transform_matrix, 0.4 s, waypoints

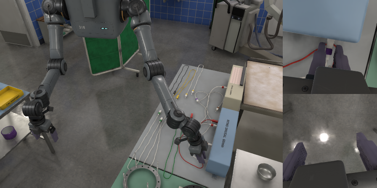R 585 -149 101, 0 0 -100, 0 -100 0, 94. L 545 651 54, 9 37 -92, 97 -24 0, 18. Base. Camera 1196 503 996, -75 -17 -65, -19 98 -3
right matrix: 1.000 0.000 0.000 0.585 0.000 -1.000 0.000 -0.149 0.000 0.000 -1.000 0.101; gripper: 0.094
left matrix: 0.220 0.971 0.092 0.545 0.898 -0.238 0.370 0.651 0.381 0.001 -0.925 0.054; gripper: 0.018
base: 0.000 0.000 0.000

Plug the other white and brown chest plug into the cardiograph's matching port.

right matrix: 1.000 -0.001 0.000 0.585 -0.001 -1.000 0.000 -0.149 0.000 0.000 -1.000 0.101
left matrix: 0.224 0.970 0.094 0.531 0.897 -0.242 0.369 0.646 0.381 0.001 -0.925 0.078; gripper: 0.040
